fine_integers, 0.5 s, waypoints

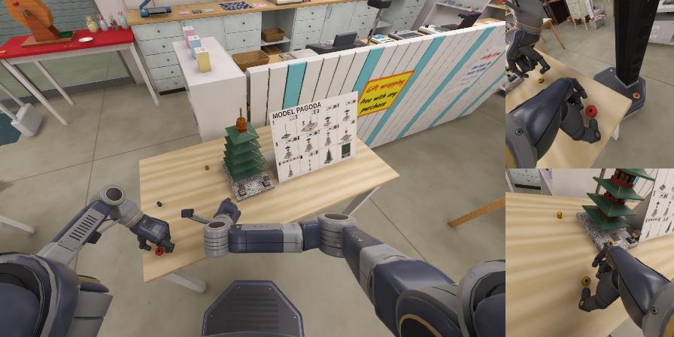R 387 128 28, 13 31 -94, 93 -37 0, 31, tips 16 15 107, 16 78 108, 6 43 74, -10 40 66, -21 39 60. L 266 324 13, -34 3 -94, 11 99 0, 31, tips 16 -15 107, 16 -79 108, 6 -44 74, -10 -40 66, -21 -39 60. Base. Camera 108 3 679, 62 1 -79, 1 -100 0
38651,12822,2793,-24148,-16399,-4248,3077,1561,1512,10750,1615,7836,10795,638,4343,7391,-971,4003,6613,-2149,3913,5978,26582,32436,1275,-1593,-27903,-217,3094,1576,-1522,10735,1579,-7879,10753,629,-4352,7433,-979,-4018,6609,-2143,-3915,5978,0,0,0

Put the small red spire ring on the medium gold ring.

38647,12827,2795,-24145,-16397,-4249,3101,1574,1532,10791,1627,7931,10787,641,4347,7370,-976,4003,6616,-2130,3915,5989,26669,32523,-208,-1591,-27917,-239,3119,1583,-1499,10733,1569,-7917,10748,630,-4393,7400,-981,-4005,6584,-2112,-3922,5919,27,-15,-1
